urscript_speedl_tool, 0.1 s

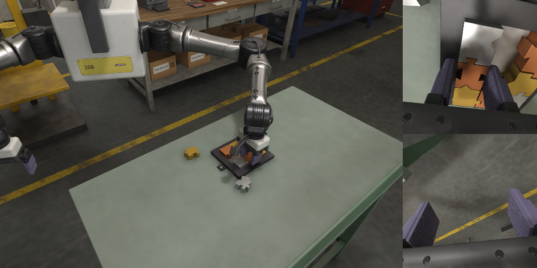R -555 591 529, 0 100 0, -99 0 -16, 94. L 168 657 650, 0 100 0, -59 0 81, 40. Base. Camera 690, 0 65 76, 100 0 0

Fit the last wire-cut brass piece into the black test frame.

speedl(in_tool([0.000, 0.000, 0.000, 0.00, 0.00, 0.00]), a=5) # right
rq_move(0) # right
speedl(in_tool([0.001, 0.000, -0.070, 0.00, 0.00, 0.00]), a=5) # left
rq_move(146) # left
set_base([0.000, 0.000, 0.00])
